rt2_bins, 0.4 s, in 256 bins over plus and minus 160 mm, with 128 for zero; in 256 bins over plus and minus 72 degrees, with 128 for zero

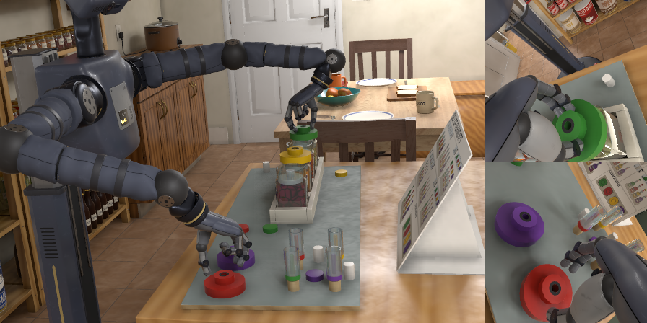R 457 -453 70, 0 0 -100, 78 62 0, 58, tips 15 10 124, 24 83 125, 6 83 125, -10 40 66, -21 39 60. L 569 334 169, 1 -2 -100, 96 29 0, 37, tips 15 -19 125, 24 -70 125, 6 -71 126, -10 -43 56, -21 -42 51. Base. Camera 753 -1741 669, -17 95 -28, 98 16 -8

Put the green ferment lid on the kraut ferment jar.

0 128 128 128 128 128 128 101 128 128 128 128 128 128 128 128 128 128 128 128 128 128 128 129 127 131 129 128 171 124 128 137 129 128 119 129 128 119 129 128 128 130 128 129 129 128 128 128
